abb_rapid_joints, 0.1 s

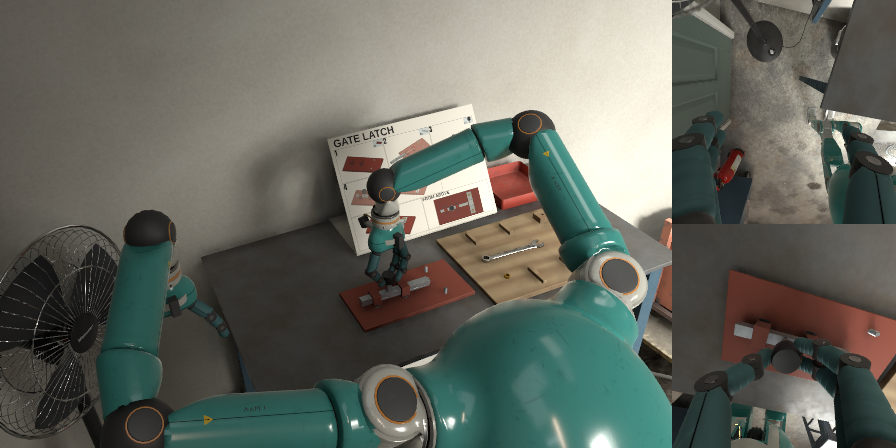R joints 145 50 -111 98 121 -69 145, 493 -60 71, -1 0 -100, 19 -98 0, 21, tips 0 -19 144, 12 19 145, -12 19 146. L joints 149 109 -96 106 -68 109 -60, 400 422 206, 0 0 -100, 0 -100 0, 126, tips 0 75 145, 12 -74 147, -12 -74 147. Torso joints 385. Base. Camera -406 544 942, 73 -40 -55, -51 -86 -7
T_ROB_R: MoveAbsJ [145.2,49.7,-110.9,98.2,121.3,-69.4,144.6], vmax, fine, tool0;
T_ROB_R: g_MoveTo 20.9;
T_ROB_R: Set_thumb [0.0,-19.1,143.9];
T_ROB_R: Set_index [11.5,18.6,145.4];
T_ROB_R: Set_middle [-11.5,19.2,146.0];
T_ROB_L: MoveAbsJ [148.5,108.6,-96.2,106.0,-67.8,109.2,-60.4], vmax, fine, tool0;
T_ROB_L: g_MoveTo 126.1;
T_ROB_L: Set_thumb [0.0,75.1,145.4];
T_ROB_L: Set_index [11.5,-74.0,146.6];
T_ROB_L: Set_middle [-11.5,-74.0,146.5];
Set_torso [385.2];
Set_base [0.0,0.0,0.0];

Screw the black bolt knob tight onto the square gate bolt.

T_ROB_R: MoveAbsJ [145.2,49.7,-110.8,98.2,121.4,-69.5,144.4], vmax, fine, tool0;
T_ROB_R: g_MoveTo 7.4;
T_ROB_R: Set_thumb [0.0,-15.7,142.4];
T_ROB_R: Set_index [11.5,16.1,144.4];
T_ROB_R: Set_middle [-11.5,16.2,145.0];
T_ROB_L: MoveAbsJ [148.5,108.7,-96.2,106.0,-67.8,109.2,-60.4], vmax, fine, tool0;
